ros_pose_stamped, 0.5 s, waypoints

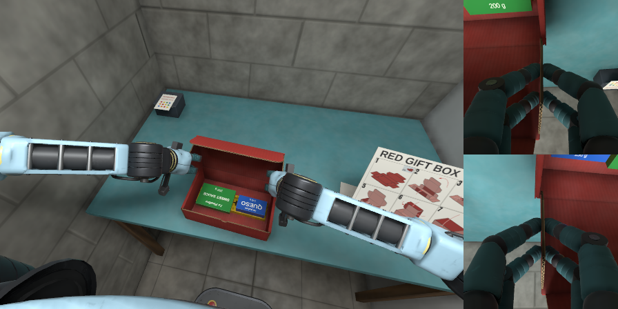R 452 -52 1002, 61 4 -79, -6 100 0, 0, tips 19 -4 130, 19 8 130, -19 8 130, -19 -4 131. L 461 226 1003, 60 -8 -79, 13 99 0, 0, tips 19 7 131, 19 -6 131, -19 -7 130, -19 6 131. Base. Head 13 52. Camera 128 18 1512, 60 14 -79, 22 -97 0
right_pose: {position: {x: 0.4525, y: -0.0522, z: 1.0025}, orientation: {x: -0.029, y: 0.946, z: 0.010, w: 0.323}}
right_gripper: {position: 0.0000}
right_thumb: {thumb_x: 0.0188, thumb_y: -0.0039, thumb_z: 0.1303}
right_index: {index_x: 0.0186, index_y: 0.0085, index_z: 0.1303}
right_middle: {middle_x: -0.0186, middle_y: 0.0082, middle_z: 0.1305}
right_ring: {ring_x: -0.0186, ring_y: -0.0044, ring_z: 0.1310}
left_pose: {position: {x: 0.4613, y: 0.2259, z: 1.0028}, orientation: {x: 0.064, y: 0.945, z: -0.020, w: 0.321}}
left_gripper: {position: 0.0000}
left_thumb: {thumb_x: 0.0187, thumb_y: 0.0068, thumb_z: 0.1306}
left_index: {index_x: 0.0186, index_y: -0.0056, index_z: 0.1310}
left_middle: {middle_x: -0.0186, middle_y: -0.0068, middle_z: 0.1300}
left_ring: {ring_x: -0.0186, ring_y: 0.0058, ring_z: 0.1310}
base: {forward: 0.0000, left: 0.0000, turn_left: 0.000}
head: {pan: 0.226, tilt: 0.906}

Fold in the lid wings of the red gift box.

right_pose: {position: {x: 0.4539, y: -0.0624, z: 1.0020}, orientation: {x: -0.135, y: 0.938, z: 0.036, w: 0.318}}
right_thumb: {thumb_x: 0.0188, thumb_y: -0.0049, thumb_z: 0.1303}
right_index: {index_x: 0.0186, index_y: 0.0075, index_z: 0.1303}
right_middle: {middle_x: -0.0186, middle_y: 0.0091, middle_z: 0.1304}
right_ring: {ring_x: -0.0186, ring_y: -0.0034, ring_z: 0.1310}
left_pose: {position: {x: 0.4646, y: 0.2372, z: 1.0021}, orientation: {x: 0.164, y: 0.934, z: -0.047, w: 0.315}}
left_gripper: {position: 0.0006}
left_thumb: {thumb_x: 0.0187, thumb_y: 0.0077, thumb_z: 0.1306}
left_index: {index_x: 0.0186, index_y: -0.0046, index_z: 0.1310}
left_middle: {middle_x: -0.0186, middle_y: -0.0058, middle_z: 0.1300}
left_ring: {ring_x: -0.0186, ring_y: 0.0068, ring_z: 0.1310}
